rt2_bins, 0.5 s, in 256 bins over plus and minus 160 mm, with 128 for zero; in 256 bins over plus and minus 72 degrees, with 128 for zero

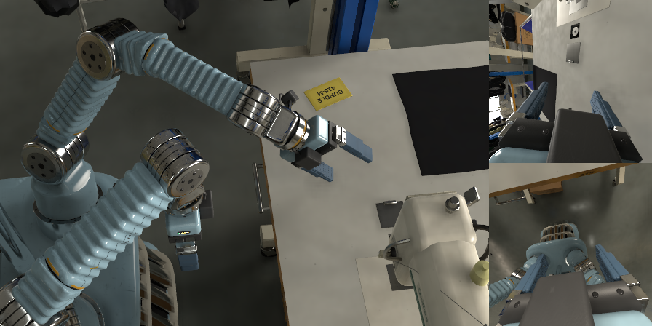R 344 -167 921, 0 0 -100, 0 -100 0, 94. L 640 -23 851, 74 -15 -65, -64 10 -76, 85. Camera 385 -675 1964, 5 52 -85, 99 -11 -1

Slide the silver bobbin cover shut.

0 128 128 128 128 128 128 0 171 117 129 127 114 126 26
